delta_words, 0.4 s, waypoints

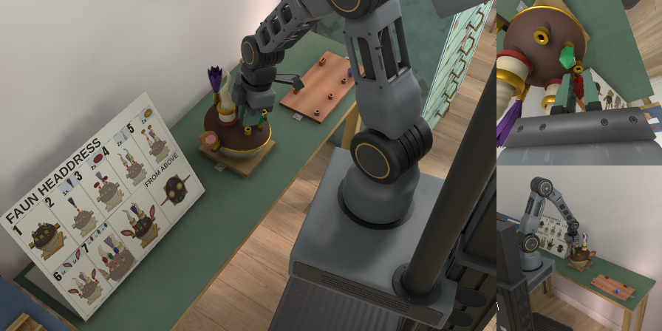R 0 970 933, -15 99 -7, 43 0 -90, 15. Base. Camera 1152, 0 78 63, 100 0 0

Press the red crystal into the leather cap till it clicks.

R left 1 down 22 away 1 close 15 B500500500
